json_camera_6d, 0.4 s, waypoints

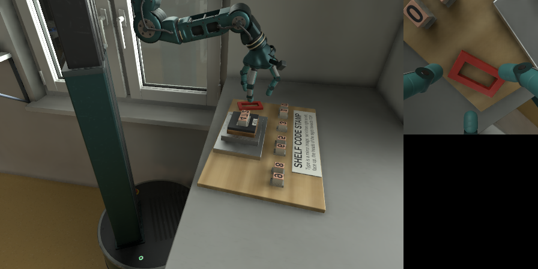R 177 -141 891, 0 82 57, -100 3 -4, 72, tips 0 -45 153, 39 22 153, -38 22 153. Base. Camera 463, -1 -82 -57
{"arm": {"position": [0.177, -0.141, 0.891], "rotation": [0.053, 0.572, -0.819, -0.999, 0.033, -0.042], "gripper": 0.072, "thumb": [0.000, -0.045, 0.153], "index": [0.039, 0.022, 0.153], "middle": [-0.038, 0.022, 0.153]}, "base": [0.000, 0.000, 0.000]}

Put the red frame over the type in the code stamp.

{"arm": {"position": [0.178, -0.107, 0.912], "rotation": [0.065, 0.572, -0.817, -0.998, 0.043, -0.050], "gripper": 0.073, "thumb": [0.000, -0.044, 0.153], "index": [0.038, 0.022, 0.153], "middle": [-0.038, 0.022, 0.152]}, "base": [0.000, 0.000, 0.000]}
